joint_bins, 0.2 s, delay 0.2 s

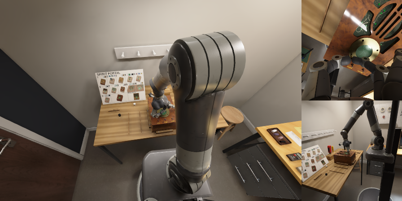R joints -28 13 -20 129 -14 52 51, 427 40 158, -9 -10 -99, 55 -83 3, 1, tips 0 -14 158, 30 122 159, 0 10 160, -30 119 162. Torso joints 858. Base. Head -5 50. Camera 16 150 822, 63 -6 -77, -9 -100 0

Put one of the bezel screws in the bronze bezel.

128 130 128 128 129 127 128 0 128 128 128 128 130 126 128 128 128 128 129 127 128 128 128 128 128 128
